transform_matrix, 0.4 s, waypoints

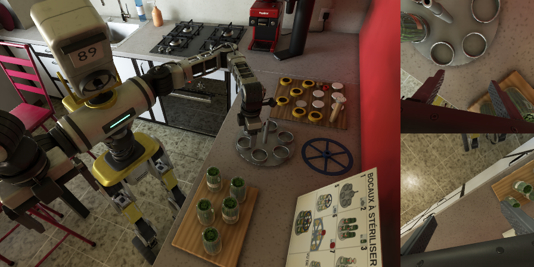R 330 -240 1298, 0 0 -100, 0 100 0, 110. L 375 342 1036, 0 0 -100, 78 -63 0, 76. Base. Camera 717 -187 1725, -53 44 -73, 72 69 -10
right matrix: -1.000 0.000 0.000 0.330 0.000 1.000 0.000 -0.240 0.000 0.000 -1.000 1.298; gripper: 0.110
left matrix: 0.630 0.777 -0.001 0.375 0.777 -0.630 0.004 0.342 0.002 -0.003 -1.000 1.036; gripper: 0.076
base: 0.000 0.000 0.000

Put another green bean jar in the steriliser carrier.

right matrix: -1.000 0.000 0.000 0.330 0.000 1.000 0.001 -0.240 0.000 0.001 -1.000 1.298
left matrix: 0.695 0.719 -0.002 0.371 0.719 -0.695 0.002 0.179 0.000 -0.003 -1.000 1.041
